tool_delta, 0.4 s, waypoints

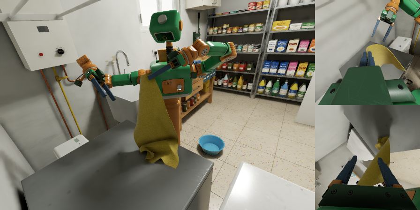R -239 236 581, 55 59 -59, 16 62 77, 65. L -42 160 557, -90 36 -24, -14 29 95, 2. Camera 510, -4 46 89, 100 9 0

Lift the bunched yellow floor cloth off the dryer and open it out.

R500500500 L518494489496493466498
